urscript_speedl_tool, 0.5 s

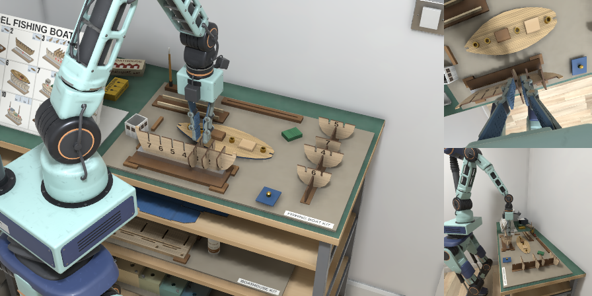R -47 1094 1379, 0 100 0, 90 -1 -43, 16. Camera 2017, 0 64 77, 100 0 0

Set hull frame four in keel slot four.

speedl(in_tool([0.060, 0.125, -0.016, 0.02, 0.00, 0.66]), a=5)
rq_move(225)
